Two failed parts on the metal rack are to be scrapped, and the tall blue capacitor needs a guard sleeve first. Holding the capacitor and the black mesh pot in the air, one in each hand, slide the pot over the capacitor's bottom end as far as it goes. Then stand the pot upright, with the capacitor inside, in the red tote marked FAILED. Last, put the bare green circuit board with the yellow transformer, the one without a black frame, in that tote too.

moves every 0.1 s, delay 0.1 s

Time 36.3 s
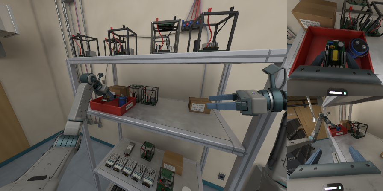C518 R563534335423527558560500580090e601607287 L432560429527571565592500462067e407593341

hold
hold
L502497498
L502496497
L502496497501500500500
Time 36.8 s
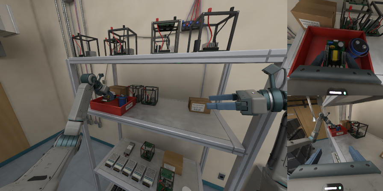C518 R563534335423527558560500580090e601607287 L433560430527571565592500462067e407593340

L501497497
hold
hold
hold
L501505497498500501500
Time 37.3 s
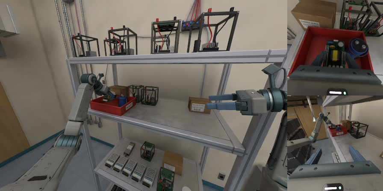C518 R563534335423527558560500580090e601607287 L433560430527570565592500461067e407594341

L501513497496500502500
L501524497492500503500
L500530497490500504500
L500532497490500504500
L501530496491500504500
